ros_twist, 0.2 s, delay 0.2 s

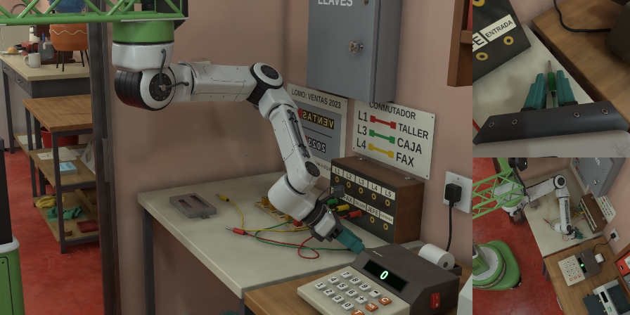R 761 -286 20, 66 -45 -60, -56 -83 0, 22. Base. Camera -307 -1335 664, 54 80 -27, 83 -56 0

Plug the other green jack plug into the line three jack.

twist: {linear: {x: 0.000, y: 0.000, z: 0.000}, angular: {x: 0.00, y: 0.00, z: 0.00}}
gripper: {position: 0.000}
cmd_vel: {linear: {x: 0.000, y: 0.000}, angular: {z: 0.00}}
